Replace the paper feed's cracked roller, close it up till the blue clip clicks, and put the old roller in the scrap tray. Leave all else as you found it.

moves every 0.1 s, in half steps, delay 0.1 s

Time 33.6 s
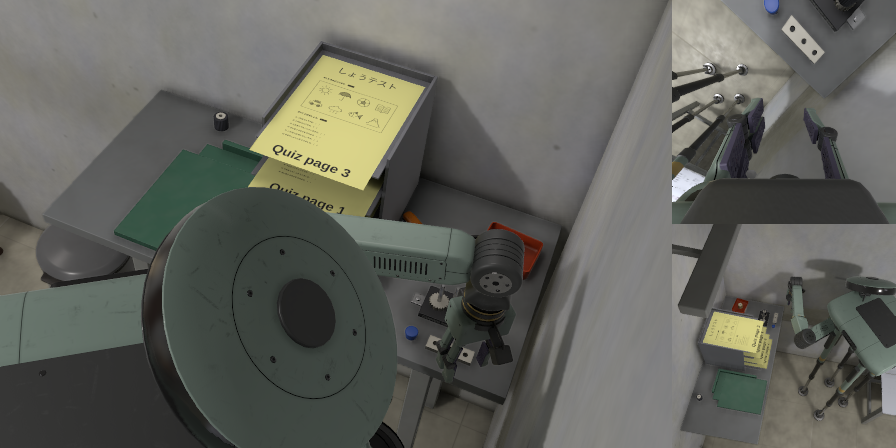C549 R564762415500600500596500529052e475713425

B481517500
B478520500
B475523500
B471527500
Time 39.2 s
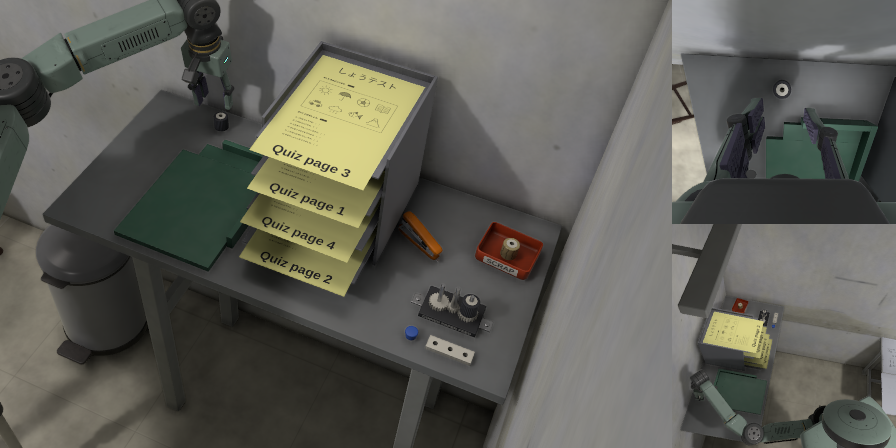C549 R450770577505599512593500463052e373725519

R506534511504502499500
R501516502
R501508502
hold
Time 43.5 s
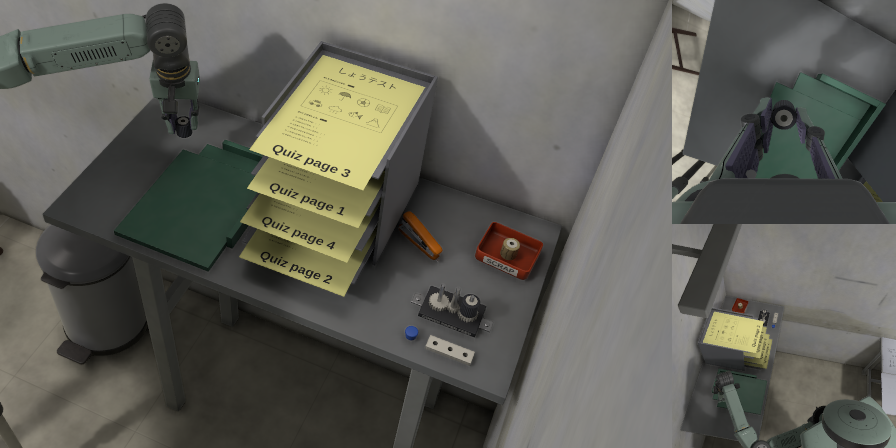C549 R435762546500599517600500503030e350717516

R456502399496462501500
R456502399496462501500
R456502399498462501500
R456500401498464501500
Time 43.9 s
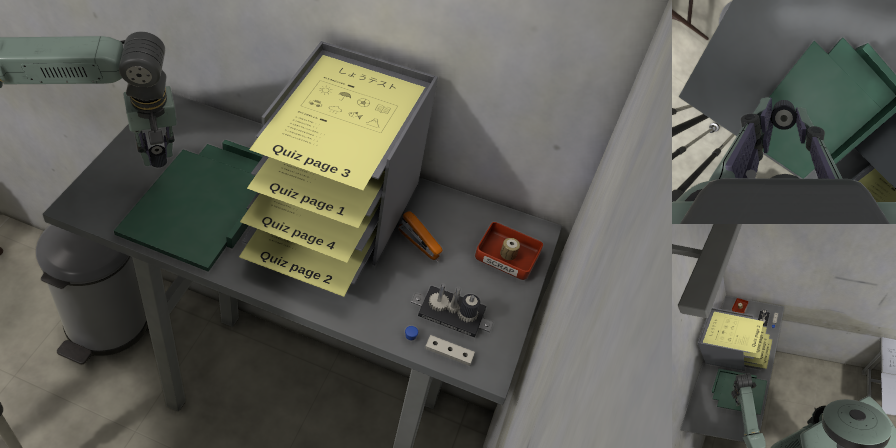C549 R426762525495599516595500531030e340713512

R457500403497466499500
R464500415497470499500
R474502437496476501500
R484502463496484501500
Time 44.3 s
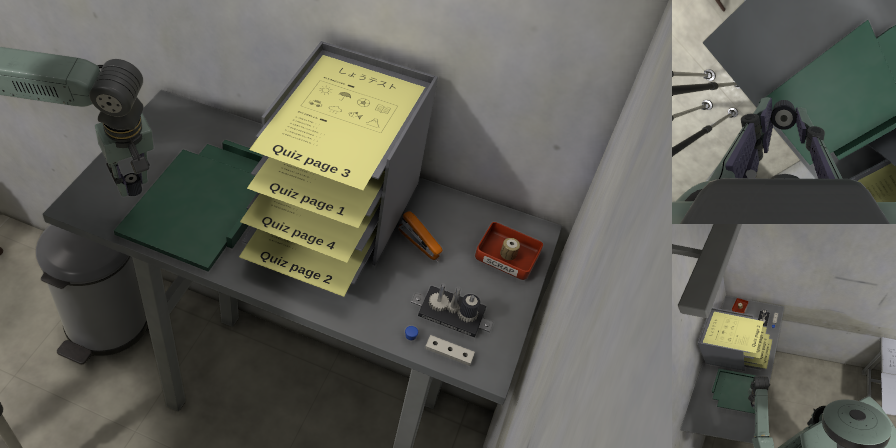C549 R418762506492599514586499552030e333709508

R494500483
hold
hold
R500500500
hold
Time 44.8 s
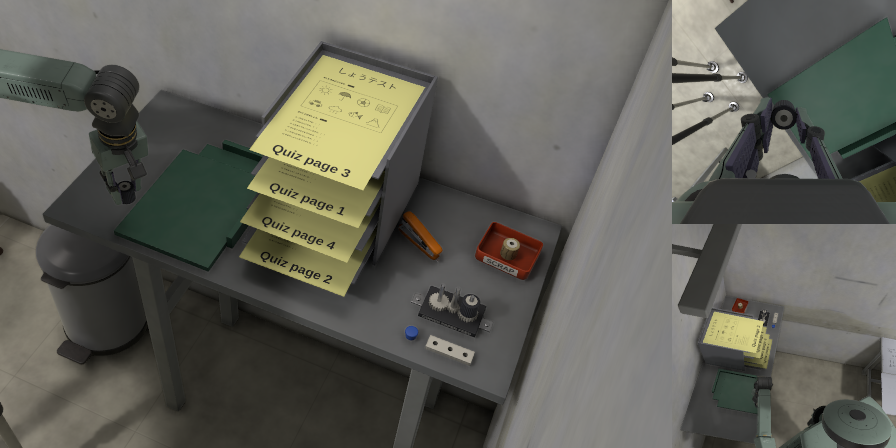C549 R416762502491599512583501556030e332707507

Re502520510
Re506534517
hold
hold
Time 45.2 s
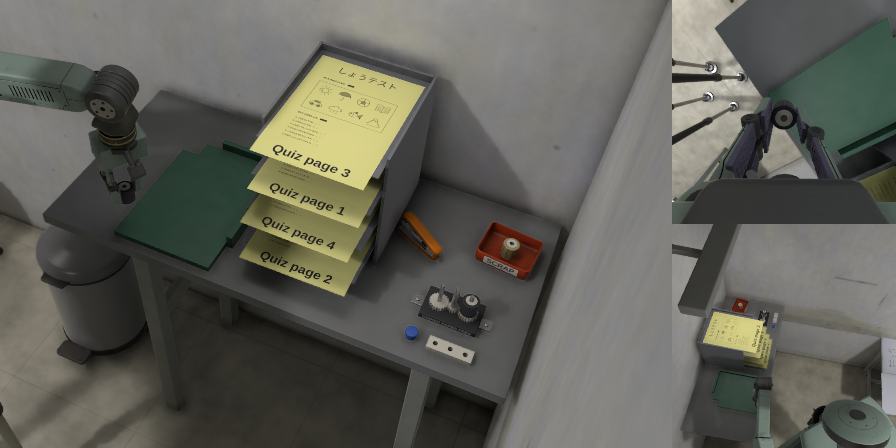C549 R416762502491599512583500556030e333711508

R500500500
hold
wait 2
B501498499
B505495498
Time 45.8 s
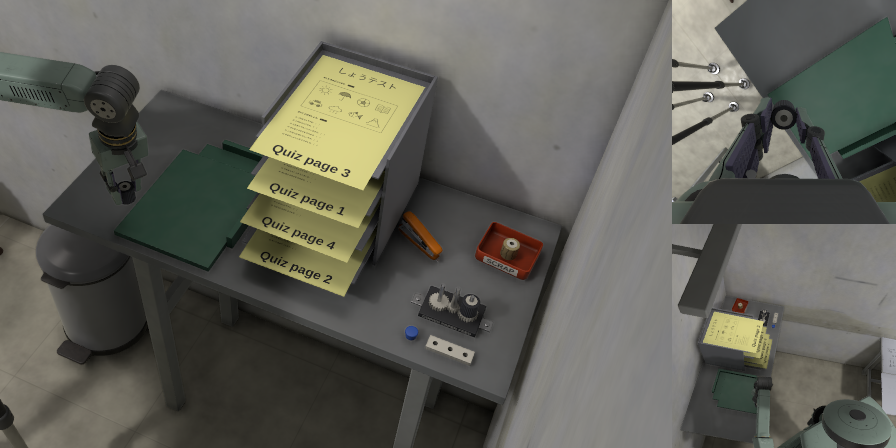C549 R416763502491599512583500556030e333712509

B509490496
B513484494
B517478492
B521474490
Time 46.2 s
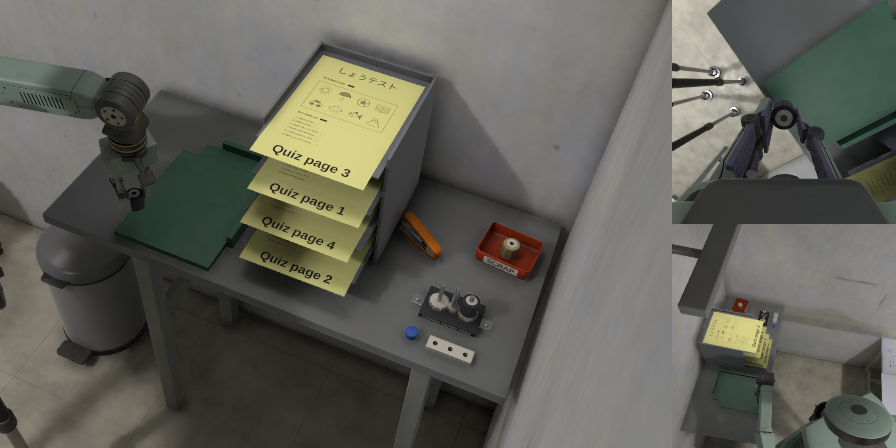C549 R423763497491599512584500555030e338712505

B525470488
B528466486
B529464486
B531461485
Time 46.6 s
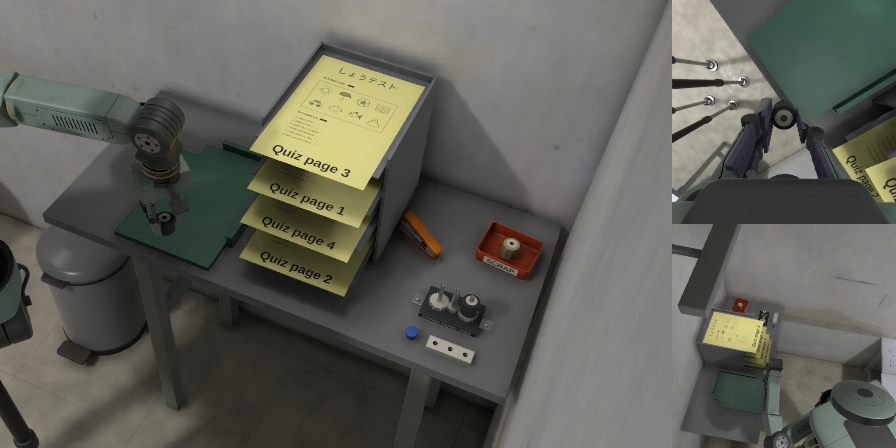C549 R440763482492599513586501552030e354712494

B534458484
B535456483
B535456483
B535456483
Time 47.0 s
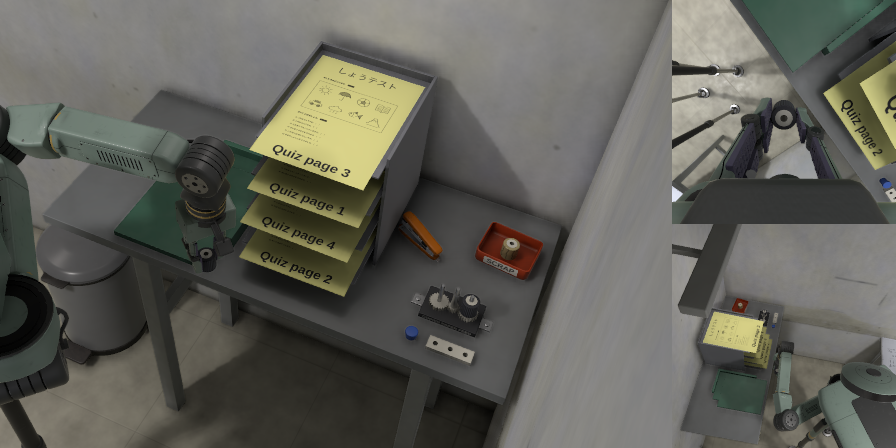C549 R461763461492599513588501547030e375712478

B534458483
B533459484
B532461485
B529464486
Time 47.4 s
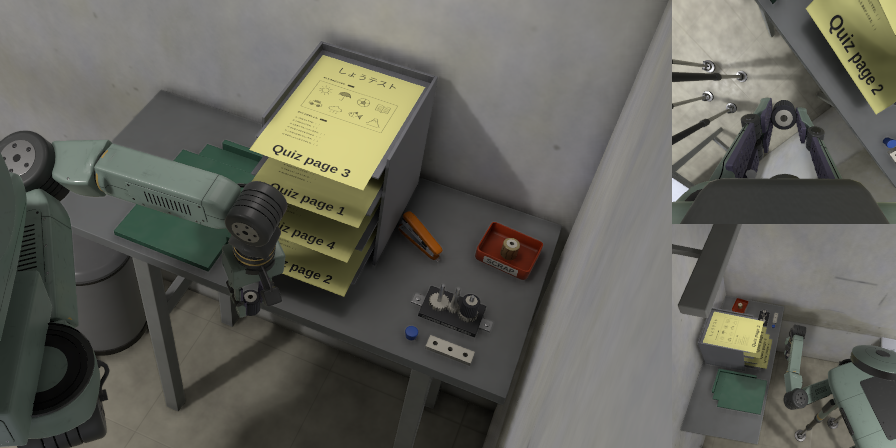C549 R481763439493599514590501543030e397712460

B527467486
B524471488
B521475490
B516480492
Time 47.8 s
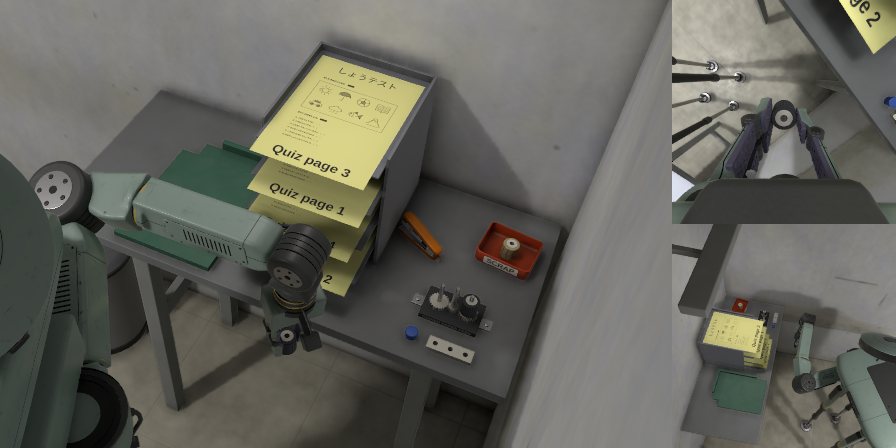C549 R496763422493599514592501539030e414712445

B512485494
B508490496
B504495499
hold
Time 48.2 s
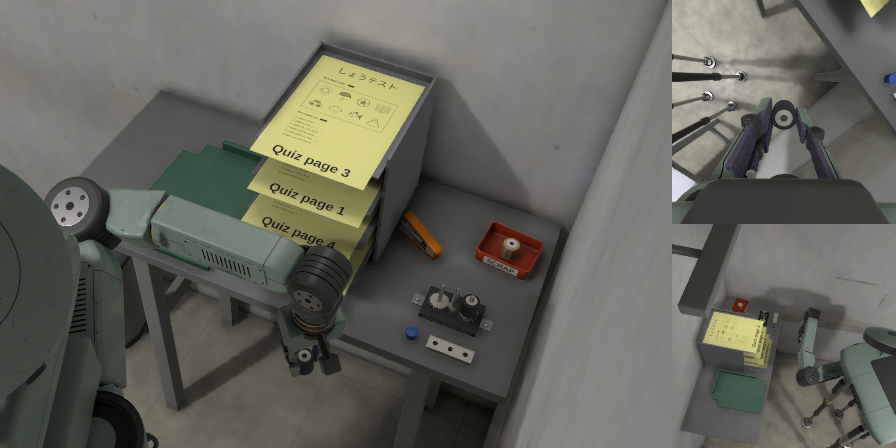C549 R502763414494599514593501538030e422712438

hold
hold
hold
R509500507500496500500
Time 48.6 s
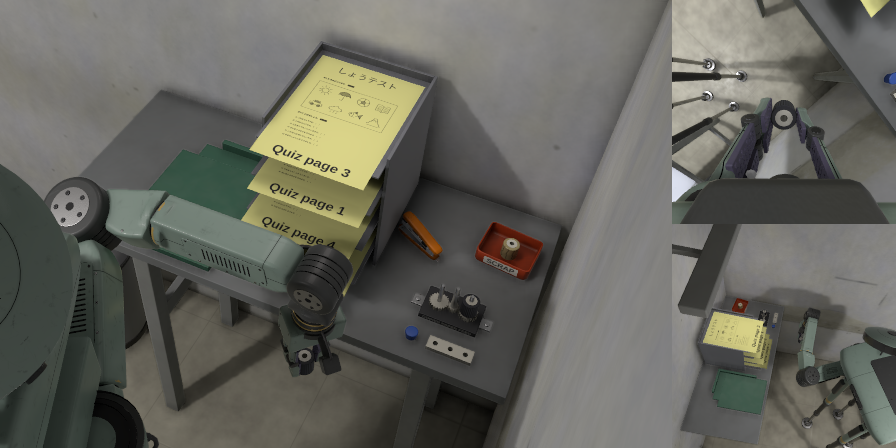C549 R502763414494599514592500538030e422712438

R522500518500492500500
R542500533500486500500
R558500546500480500500
R572500556502474499500
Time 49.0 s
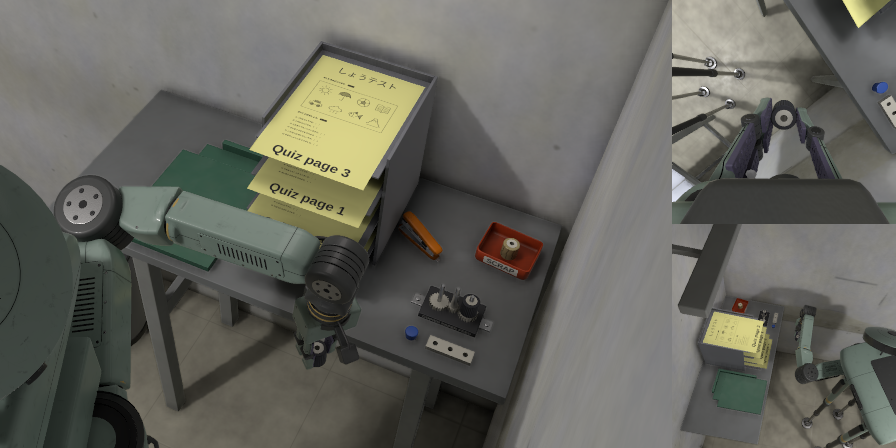C549 R509763419492599513589501545030e426711438

R582500563502470499500
R584500564502470499500
R584498564501470497500
R584498564503470497500
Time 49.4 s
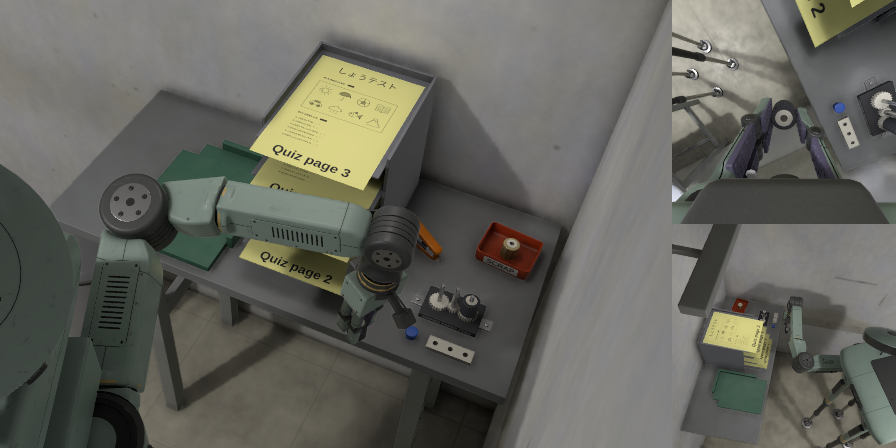C549 R526763433489599511577502563030e441710439

R585500566504470499500
R586500568502470499500
R585500566501470497500
R584500564503470497500
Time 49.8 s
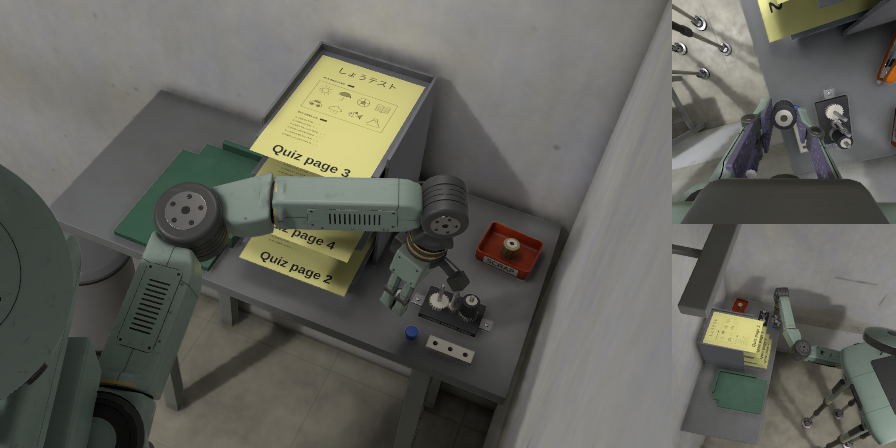C549 R544762447487599508561502579030e460712437

R584502564504472499500
R578508558504474499500
R563516549504476499500
R537520529
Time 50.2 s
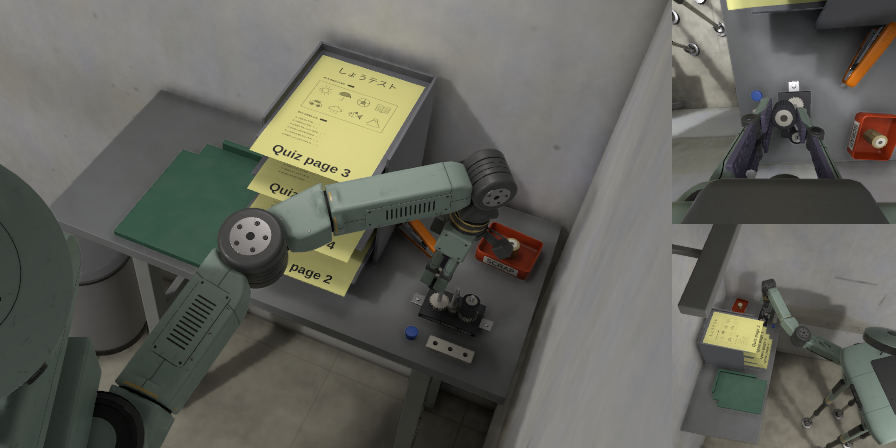C549 R560763460485599506543501590030e482716429

R515522511
R503514503
R501508502
hold
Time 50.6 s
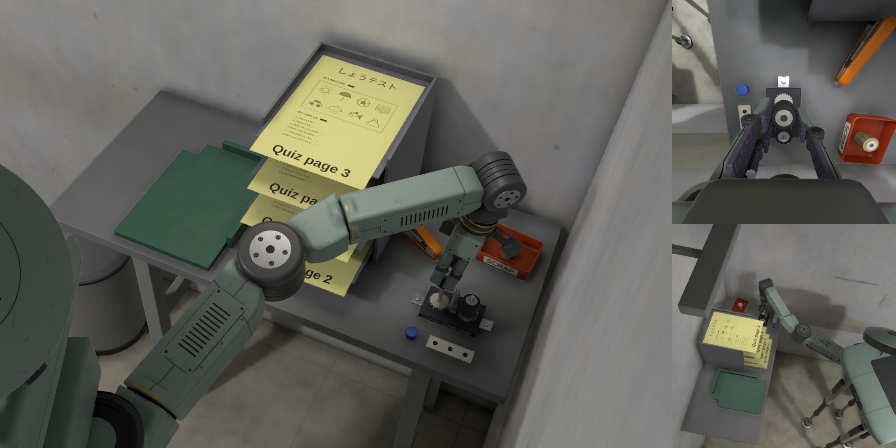C549 R563767463486599507540500591030e489719426

hold
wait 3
R497506499
R497512499
R499518498
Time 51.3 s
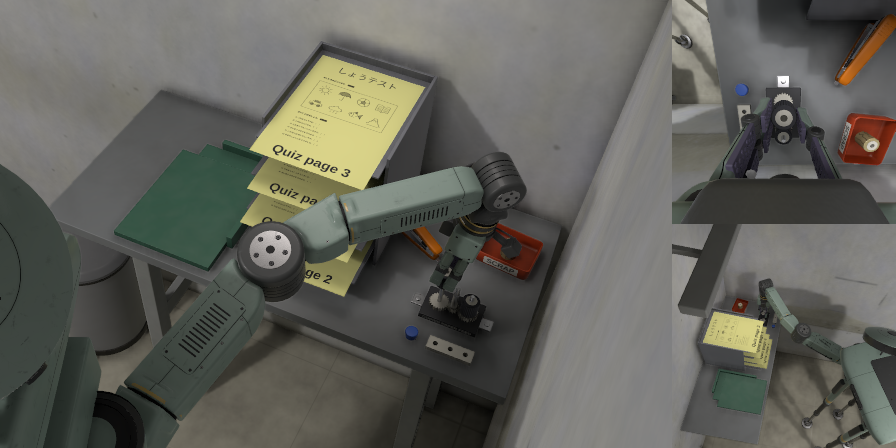C549 R563768463486599507540500591030e489719426

R502522499498498501500
R500534500
R500540500
R500538500
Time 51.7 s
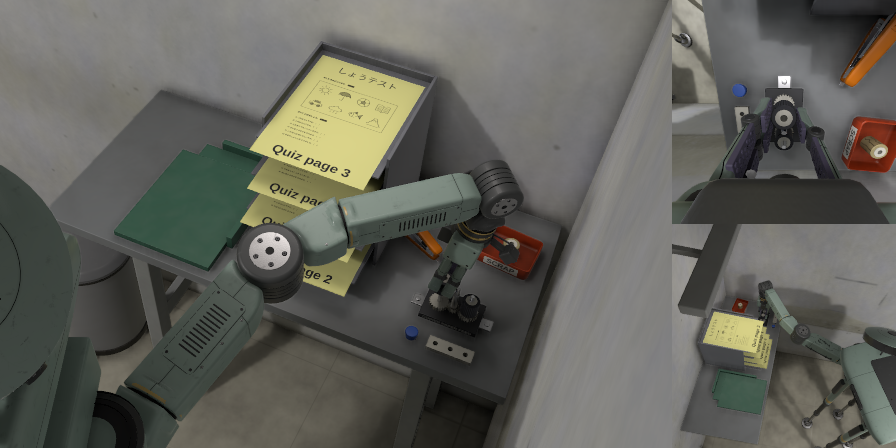C549 R563773463485599506540500592030e488722427

R499534498
R500526500
R500518500
R500508500
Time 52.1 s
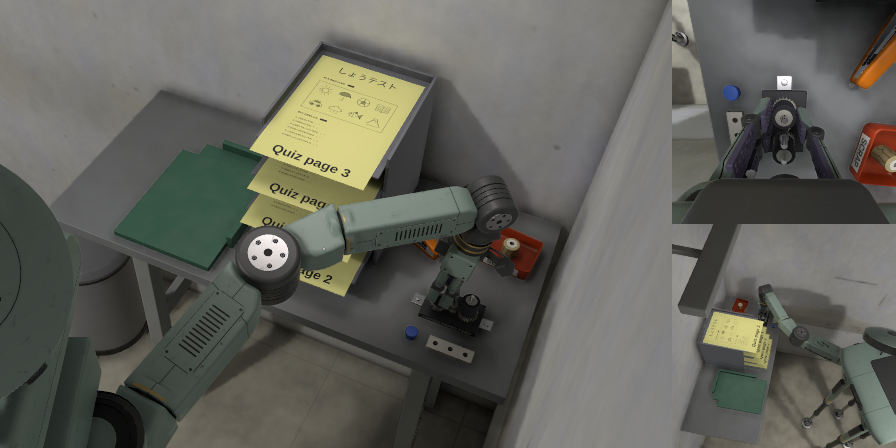C549 R563780463485599506540500592030e487725429

hold
hold
R500508500500500500522
hold
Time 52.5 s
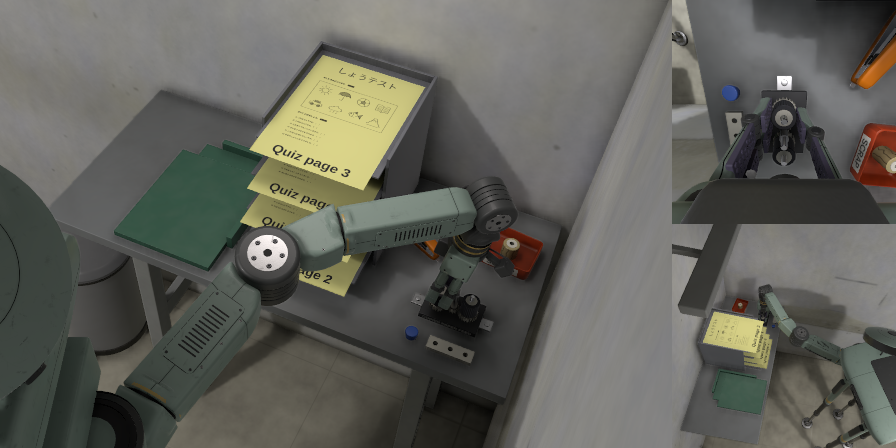C549 R563780463486599506540500592030e487725429

hold
hold
hold
hold
